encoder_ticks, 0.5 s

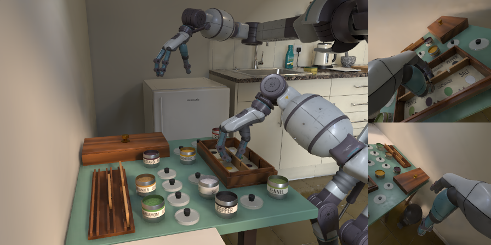R joints 83 81 -49 115 80 -62 14, 659 -417 1053, 1 0 -100, 94 34 1, 119, tips 21 -14 152, 30 130 154, 6 130 155. L joints 51 26 -53 129 3 -99 56, 562 2 817, 5 0 -100, -100 2 -5, 16, tips 21 -39 153, 34 -76 154, 9 -76 155. Torso joints 443. Base. Camera 940 857 1196, -23 -93 -28, -97 25 -1
2993,2970,1489,3359,2962,1339,2204,119,21,-14,152,30,130,154,6,130,155,2633,2345,1450,3519,2085,924,2690,16,21,-39,153,34,-76,154,9,-76,155,443,0,0,2048

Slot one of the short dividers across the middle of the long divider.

2992,2970,1489,3358,2962,1340,2203,119,21,-14,152,30,130,154,6,130,155,2669,2335,1463,3534,2116,880,2683,18,21,-38,153,34,-76,154,9,-76,155,443,0,0,2048
